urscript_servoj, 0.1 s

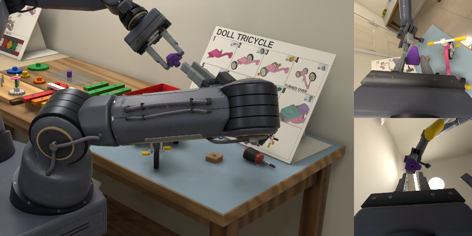R joints 56 61 53 95 46 77 63, 471 -144 246, 0 91 40, -98 -7 16, 30. L joints 25 54 74 96 -30 41 -101, 471 -81 257, 5 -84 -54, -53 43 -73, 39. Torso joints 474. Base. Camera -519 -1000 618, 69 63 -36, 68 -73 3
servoj([0.9733, 1.0673, 0.9221, 1.6558, 0.8049, 1.3409, 1.1063]) # right
rq_move(186) # right
servoj([0.4447, 0.9412, 1.2907, 1.6710, -0.5295, 0.7233, -1.7559]) # left
rq_move(165) # left
set_torso([0.474])
set_base([0.000, 0.000, 0.0000])

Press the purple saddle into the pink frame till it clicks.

servoj([0.9842, 1.0129, 0.8576, 1.5991, 0.7046, 1.3850, 1.1432]) # right
servoj([0.2898, 0.8176, 1.1187, 1.6334, -0.5793, 0.8545, -1.5982]) # left
rq_move(190) # left
set_base([0.000, 0.000, 0.0001])
